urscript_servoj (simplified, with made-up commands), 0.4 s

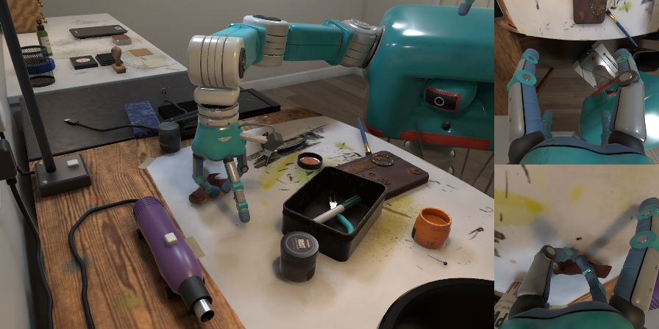R joints 100 62 -75 45 -84 97 -125, 635 -451 9, 0 0 -100, 65 -76 0, 2, tips 0 -8 119, 94 0 110, 0 7 120, -95 0 110. L joints 147 23 -77 52 -52 112 -20, 417 -38 277, 0 0 -100, 0 -100 0, 126, tips 0 73 123, 73 0 123, 0 -73 123, -73 0 123. Torso joints 167. Camera 1125 -276 369, -83 -22 -52, -26 96 1
right: servoj([1.7499, 1.0788, -1.3143, 0.7918, -1.4606, 1.6846, -2.1776])
right: rq_move(252)
right: set_thumb([0.000, -0.008, 0.119])
right: set_index([0.094, 0.000, 0.110])
right: set_middle([0.000, 0.007, 0.120])
right: set_ring([-0.095, 0.000, 0.110])
left: servoj([2.5720, 0.4046, -1.3394, 0.9062, -0.9055, 1.9621, -0.3517])
left: rq_move(0)
left: set_thumb([0.000, 0.073, 0.123])
left: set_index([0.073, 0.000, 0.123])
left: set_middle([0.000, -0.073, 0.123])
left: set_ring([-0.073, 0.000, 0.123])
set_torso([0.167])

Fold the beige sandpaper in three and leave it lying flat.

right: servoj([1.7500, 1.0756, -1.3149, 0.7875, -1.4609, 1.6850, -2.1792])
right: rq_move(202)
right: set_thumb([0.000, -0.020, 0.126])
right: set_index([0.095, 0.000, 0.109])
right: set_middle([0.000, 0.019, 0.126])
right: set_ring([-0.096, 0.000, 0.109])
left: servoj([2.5721, 0.4027, -1.3398, 0.9021, -0.9061, 1.9633, -0.3537])
